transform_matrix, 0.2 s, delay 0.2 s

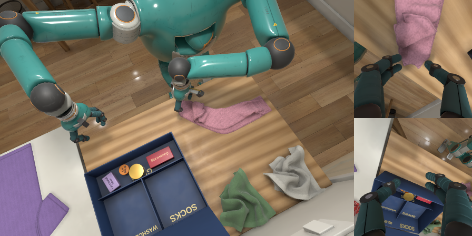R 370 -461 189, -1 1 -100, -58 82 1, 52, tips 0 -35 145, 12 34 147, -12 34 147. L 326 -124 50, 0 -1 -100, 71 -71 0, 48, tips 0 33 145, 12 -31 147, -12 -32 147. Base. Camera 719 -216 852, -39 5 -92, 34 94 -9
right matrix: -0.817 -0.576 -0.005 0.370 -0.576 0.817 0.007 -0.461 0.000 0.009 -1.000 0.189; gripper: 0.052; thumb: 0.000 -0.035 0.145; index: 0.012 0.034 0.147; middle: -0.012 0.034 0.147
left matrix: 0.705 0.709 0.000 0.326 0.709 -0.705 -0.005 -0.124 -0.004 0.003 -1.000 0.050; gripper: 0.048; thumb: 0.000 0.033 0.145; index: 0.012 -0.031 0.147; middle: -0.012 -0.032 0.147
base: 0.000 0.000 0.000

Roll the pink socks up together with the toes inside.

right matrix: -0.817 -0.576 -0.006 0.370 -0.576 0.817 0.007 -0.460 0.000 0.009 -1.000 0.190; middle: -0.012 0.034 0.146
left matrix: 0.637 0.771 -0.003 0.329 0.771 -0.637 -0.002 -0.125 -0.004 -0.001 -1.000 0.048
